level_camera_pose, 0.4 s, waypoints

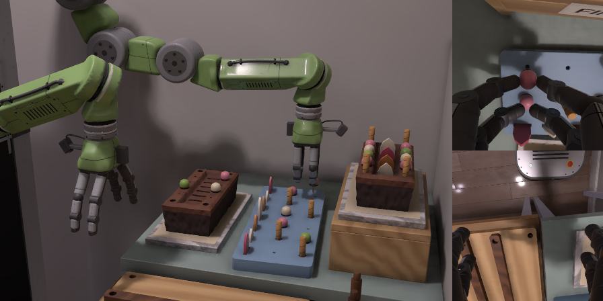R -230 471 1031, 0 100 0, 36 0 93, 126, tips 18 -74 147, 18 74 147, -18 74 147, -18 -74 147. L 191 513 1317, 0 100 0, -22 0 -98, 16, tips 18 16 146, 18 -16 146, -18 -10 144, -18 10 144. Base. Camera 587, 0 32 95, 100 0 0
R443618508500600500536500593126t500500500i500500500m500500500r500500500 L548628579500600500478500402016t500500500i500500500m500500500r500500500 B500500500

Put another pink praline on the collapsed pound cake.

R442618508500600500536500593126 L522617579500600500478500402002t500494499i500507498m500502500
